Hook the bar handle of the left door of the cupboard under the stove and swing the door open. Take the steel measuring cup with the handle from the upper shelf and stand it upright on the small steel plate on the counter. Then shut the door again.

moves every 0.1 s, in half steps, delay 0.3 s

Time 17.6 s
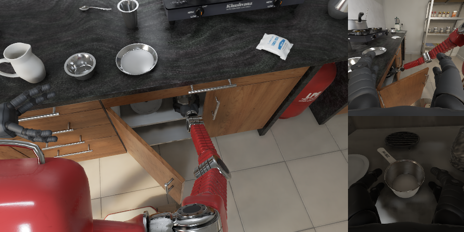C561 R512766425484546588598500518102t518442647i518560647m482561647r482440647e531695304 L412637332596507527527501404126t518574647i518426647m482426647r482574647e340691261

Rt500504500i500489496m500489497r500511495
Rt500505500i500490492m500489493r500510492
Rt500506497i500496496m500496497r500504496
Rt500503496i500500502m500498496r500500502
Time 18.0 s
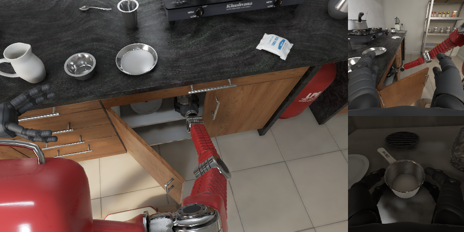C561 R512766425484546587598500518080t518451647i518547647m482548647r482453647e531694305 L412637332596507527527501404126t518574647i518426647m482426647r482574647e340691261

Rt500500501i500491501m500493501r500509501
Rt500505502i500481498m500484499r500518498
R498494499t500511502i500476495m500480499r500523495
R498482496t500512500i500479496m500482498
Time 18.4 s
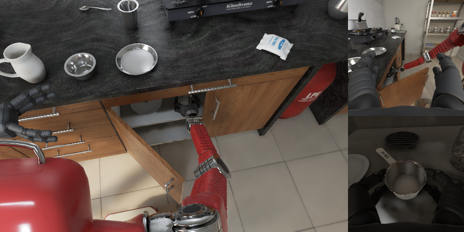C561 R512766425484546587598500518073t518455644i518544643m482541642r482457643e531694305 L412637332596507527527501404126t518574647i518426647m482426647r482574647e340691261

R495468490r500523495
R484456469500496500500
R470452446500490500500
R465450427501488498500
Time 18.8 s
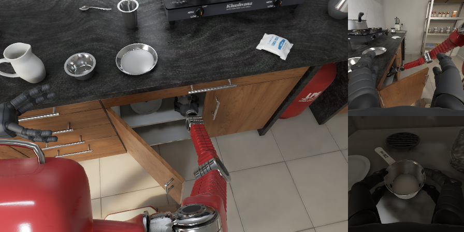C561 R512764424484546587598500518070t518455646i518541643m482538643r482458643e531695303 L412637332596507527527501404126t518574647i518426647m482426647r482574647e340691261

R462448413503488499500e517534400
R466446411502488501500e524522404
R471444409502488501500e527514411
R475442412502488501500
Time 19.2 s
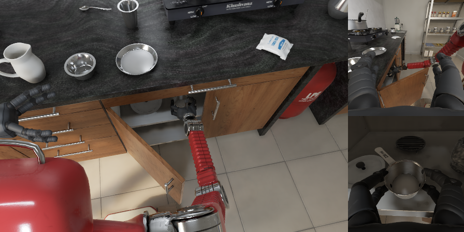C561 R506755412478546586597499525070t518455646i518541643m482538643r482458643e530705286 L412637332596507527527501404126t518574647i518426647m482426647r482574647e340691261

R476440410502486501500
R481436413501486503500
R484434415499484502500
R483430417500482500500
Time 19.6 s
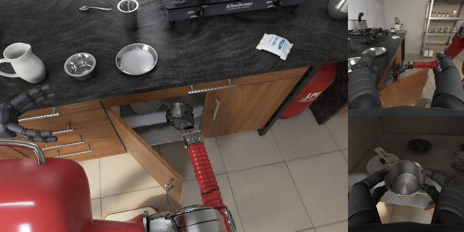C561 R501744393471546584595499533070t518455646i518541643m482538643r482458643e535708266 L412637332596507527527501404126t518574647i518426647m482426647r482574647e340691261

R484428422502482501500
R484420427501480503500
R484414434499478502500e576456479
R486408447500476500500
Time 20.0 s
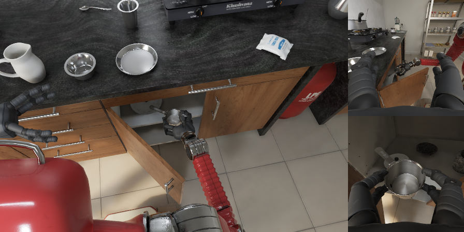C561 R498730375462546580590499543070t518455646i518541643m482538643r482458643e545705252 L412637332596507527527501404126t518574647i518426647m482426647r482574647e340691261

R487400457500474500500
R487394468499472502500
R490392478499472502500
R492390483501472503500
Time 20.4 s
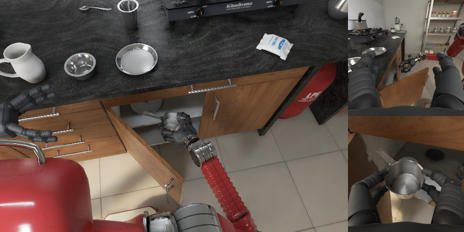C561 R495712362451546574583499556070t518455646i518541643m482538643r482458643e559697246 L412637332596507527527501404126t518574647i518426647m482426647r482574647e340691261

R492388486501470503500
R491388488499470502500
R490392494500472500500
R487388499502476501500
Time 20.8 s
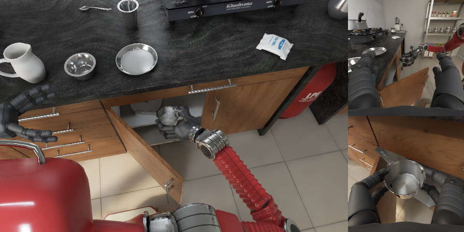C561 R492690357437546563570500571070t518455646i518541643m482538643r482458643e575684254 L412637332596507527527501404126t518574647i518426647m482426647r482574647e340691261

R483394504499484502500
R480402514e518436570
R476416520502500501500e520424564
R477430526502504501500e507438561
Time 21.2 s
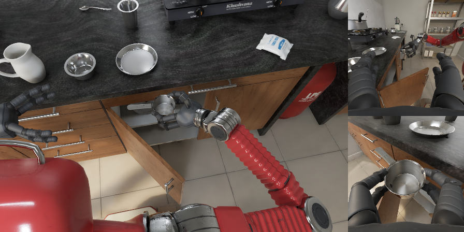C561 R490668356426546550556500583070t518455646i518541643m482539643r482458643e585668268 L412637332596507527527501404126t518574647i518426647m482426647r482574647e340691261

R477448533502508501500e487480560
R478462540502510501500e467524562
R476468544500510500500e449550567
R470472552500512500500e437552576
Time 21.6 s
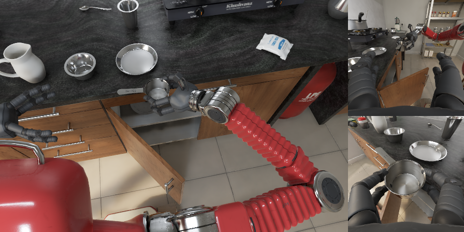C561 R485651360427546550556500583070t518455646i518541643m482539643r482458643e589653282 L412637332596507527527501404126t518574647i518426647m482426647r482574647e339691261

R465476565502514501500
R467484562502514501500
R476486546500510500500
R488492523500506500500
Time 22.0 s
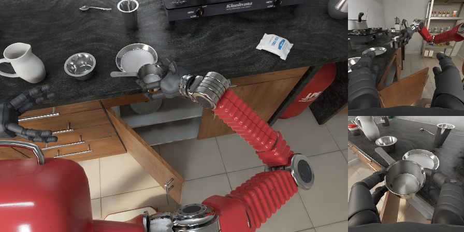C561 R479646371431546556563500578070t518455646i518541643m482538643r482458643e579660296 L412637332596507527527501404126t518574647i518426647m482426647r482574647e340691261

hold
hold
hold
R501496498
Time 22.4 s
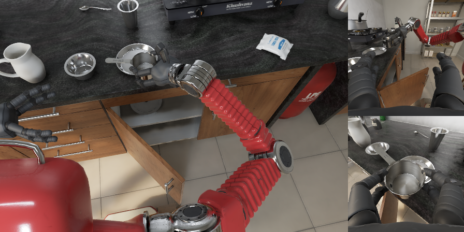C561 R475644380434546560567500574070t518455646i518541643m482539643r482458643e569663307 L412637332596507527527501404126t518574647i518426647m482426647r482574647e339691261

hold
R503496499
hold
hold
